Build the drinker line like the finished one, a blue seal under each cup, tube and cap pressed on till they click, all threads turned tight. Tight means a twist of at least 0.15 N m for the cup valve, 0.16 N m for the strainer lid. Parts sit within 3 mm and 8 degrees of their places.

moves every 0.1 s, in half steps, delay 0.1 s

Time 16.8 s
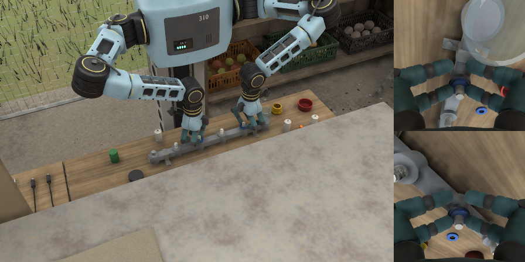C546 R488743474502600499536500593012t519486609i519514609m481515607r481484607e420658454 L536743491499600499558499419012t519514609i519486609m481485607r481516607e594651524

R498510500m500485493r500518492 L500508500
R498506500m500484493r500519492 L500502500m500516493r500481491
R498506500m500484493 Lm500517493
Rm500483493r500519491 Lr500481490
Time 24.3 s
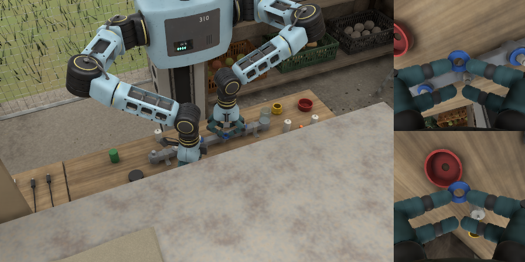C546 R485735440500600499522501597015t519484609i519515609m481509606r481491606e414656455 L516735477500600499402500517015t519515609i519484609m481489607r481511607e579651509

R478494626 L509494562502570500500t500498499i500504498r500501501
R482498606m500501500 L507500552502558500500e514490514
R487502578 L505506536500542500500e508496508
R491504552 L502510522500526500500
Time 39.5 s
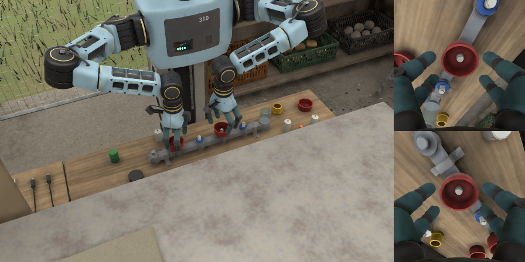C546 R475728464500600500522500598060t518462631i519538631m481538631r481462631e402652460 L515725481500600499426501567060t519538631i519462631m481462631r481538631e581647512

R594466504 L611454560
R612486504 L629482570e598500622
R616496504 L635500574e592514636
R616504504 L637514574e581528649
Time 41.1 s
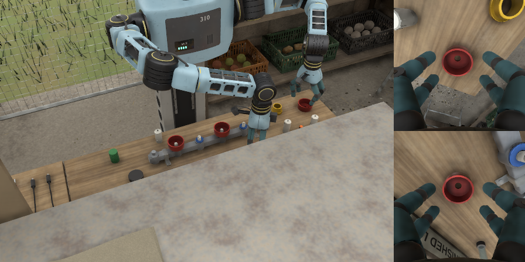C546 R541735465499600500522500598060t518462631i519538631m481538631r481462631e467661464 L594736522499600499426500568060t519538631i519462631m481462631r481538631e600671598

L506504506
hold
hold
hold
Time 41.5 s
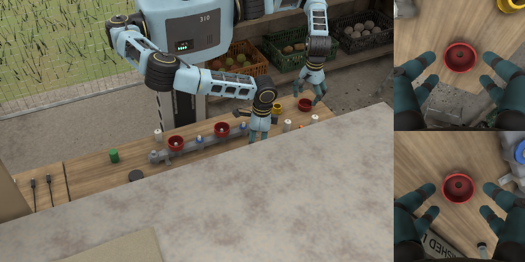C546 R542736464500600500522500598060t518462631i519538631m481538631r481462631e467662464 L595737522500600500426500568060t519538631i519462631m481462631r481538631e600671598

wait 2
R496500500
R494500500 L496498498
hold
R496498500
hold
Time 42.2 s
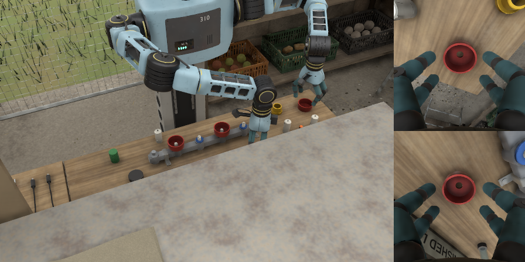C546 R541736464500600500522500598060t518462631i519538631m481538631r481462631e467662464 L595737522500600500426500568060t519538631i519462631m481462631r481538631e600671598

hold
R498510502 L498510502
R498522500 L496522502
R498538500 L496538502
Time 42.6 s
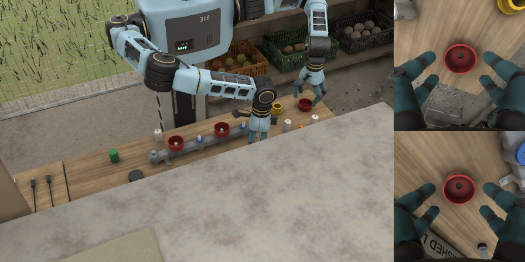C546 R541738464500600500522500598060t518462631i519538631m481538631r481462631e467663464 L595738522500600500426500568060t519538631i519462631m481462631r481538631e600671597

R498544500 L498546502
R496540502 L498540502
R496530500 L498528502
L496514500
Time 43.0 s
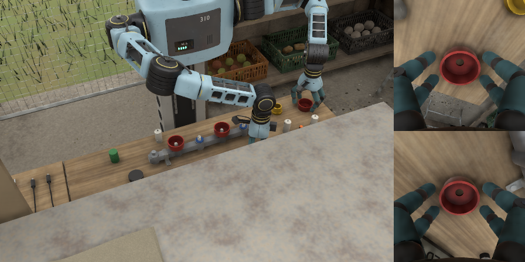C546 R542745464500600500522500598060t518462631i519538631m481538631r481462631e468666464 L595745522500600500426500568060t519538631i519462631m481462631r481538631e601670596

L496504500500500500500
R498500502 L498500502
hold
hold
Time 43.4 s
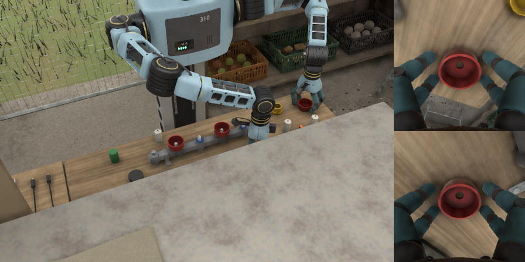C546 R541746464500600500522500598060t518462631i519538631m481538631r481462631e468667464 L595746522500600500426500568060t519538631i519462631m481462631r481538631e601670595

hold
hold
Rt500512500i500488500m500488500r500512500 Lt500488500i500512500m500512500r500488500
hold
Rt500512500i500488500m500488500r500512500 Lt500488500i500512500m500512500r500488500
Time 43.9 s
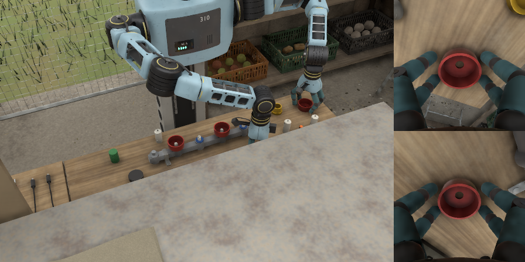C546 R541746464500600500522500598044t518470631i519531631m481531631r481470631e468667464 L595746522500600500426500568044t519529631i519469631m481469631r481531631e601670595

Rt500502500i500497500m500497500r500503500 Li500505500m500505500r500495500
Rt500505499i500491498m500490498r500509498 Lt500497499i500503499m500504499
Rt500510497i500483495m500482495r500516495 Lt500493497i500512497m500512497r500489497
Rt500512496i500481494m500480494r500519494 Lt499488496i500519495m500520495r500482495
Ri500482495r500518495 Lt499486496i500521494m500522494r500480494
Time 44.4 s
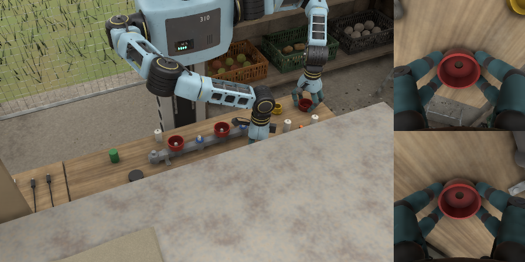C546 R541746464500600500522500598039t518473630i519528631m481528631r481473631e468667464 L595746522500600500426500568038t519526631i519472631m481471631r481528631e601670595

R498492500 L496488500
R496480500t500510498 L496472500
R488460502 L484446492500502500500
R474438504 L458420479500506500500
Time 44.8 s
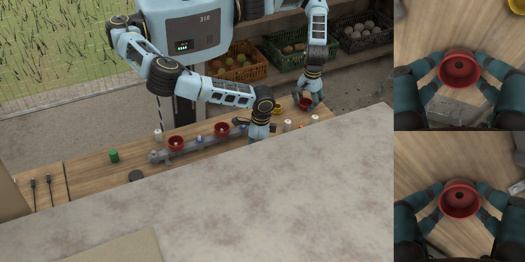C546 R541744464500600500522500598038t519473630i519528631m481528631r481473631e468665464 L595743522500600500426500568037t519526631i519473631m481472631r481527631e601670596

R454424507 L427408457500510500500
R432424509 L403412438500514500500
R414434511 L385424424500518500500
R404444514e413450471 L373438422500518500500
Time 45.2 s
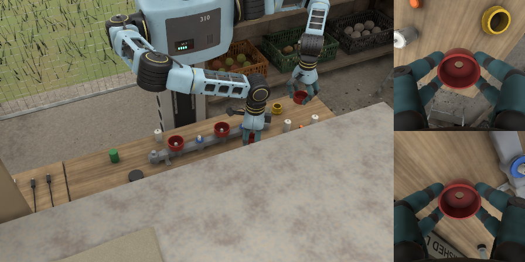C546 R533732465500600499522500598038t519473630i519528631m481528631r481473631e457656459 L583729514500600500431500572037t519526631i519473631m481472631r481527631e606665584

R398454516e414456477 L363450426500518500500
R394462518 L357460436500520502500
R392474518 L353472439500520502500e481444328
R392484518 L355486436500520502500e463452329
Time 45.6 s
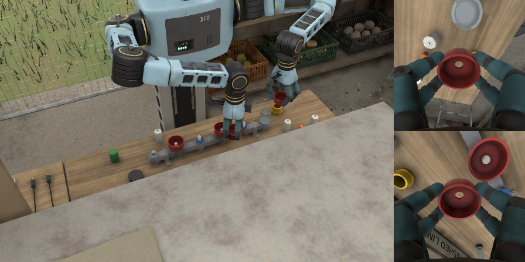C546 R516724468501600499522501598038t519473630i519528631m481528631r481473631e441649455 L560720502501600500439500579037t519526631i519473631m481472631r481527631e608655555

R402500516 L373508440498516502500e451470347
R420516513 L403534452498512502500e454492383
R446526509 L439548471498508502500
R472528506 L470548487
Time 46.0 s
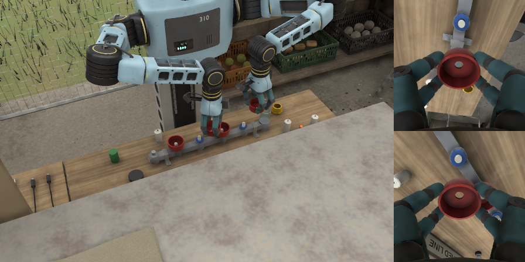C546 R501725470501600500522500598038t519473630i519528631m481528631r481473631e428649455 L540723492501600501447500585037t519526631i519473631m481472631r481527631e600651533

R490520504 L488534498
L496518500
hold
hold
